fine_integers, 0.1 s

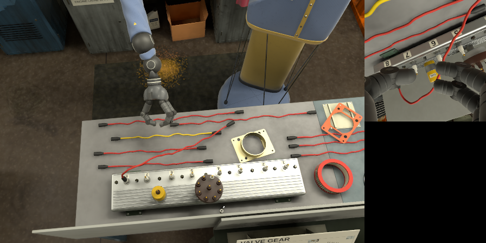R 762 -395 167, 74 35 -58, -13 92 38, 27, tips 0 -25 158, 15 24 160, -15 24 160. Base. Camera 1197 -87 1350, -38 -17 -91, -35 94 -3
76155,-39539,16667,478,22391,5123,2659,0,-2505,15816,1517,2399,15980,-1517,2411,15965,0,0,0

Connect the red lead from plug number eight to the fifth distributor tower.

72427,-36448,16664,1710,24099,4943,2686,0,-2553,15810,1517,2425,15973,-1517,2462,15959,-6,-4,-3
